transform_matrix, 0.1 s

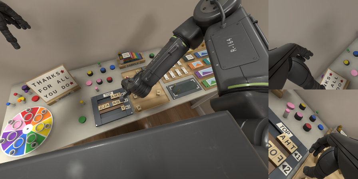R 391 -33 80, -1 2 -100, 96 29 0, 32, tips 12 17 104, 20 62 106, 5 62 106, -8 34 53, -18 33 49. L 482 260 393, 0 0 -100, -100 0 0, 81, tips 13 10 103, 18 -89 104, 3 -90 105, -11 -90 102, -24 -88 86. Base. Head -13 61. Camera 117 -13 590, 47 -10 -88, -22 -98 0
right matrix: -0.294 0.956 -0.010 0.391 0.956 0.294 0.020 -0.033 0.022 -0.003 -1.000 0.080; gripper: 0.032; thumb: 0.012 0.017 0.104; index: 0.020 0.062 0.106; middle: 0.005 0.062 0.106; ring: -0.008 0.034 0.053; little: -0.018 0.033 0.049
left matrix: 0.000 -1.000 -0.002 0.482 -1.000 0.000 -0.001 0.260 0.001 0.002 -1.000 0.393; gripper: 0.081; thumb: 0.013 0.010 0.103; index: 0.018 -0.089 0.104; middle: 0.003 -0.090 0.105; ring: -0.011 -0.090 0.102; little: -0.024 -0.088 0.086
base: 0.000 0.000 0.000
head: -0.218 1.070

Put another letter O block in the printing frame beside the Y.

right matrix: -0.400 0.916 -0.006 0.439 0.916 0.400 0.008 -0.058 0.010 -0.002 -1.000 0.068; ring: -0.008 0.035 0.055; little: -0.018 0.033 0.050
left matrix: 0.000 -1.000 -0.001 0.482 -1.000 0.000 0.000 0.260 0.000 0.001 -1.000 0.393
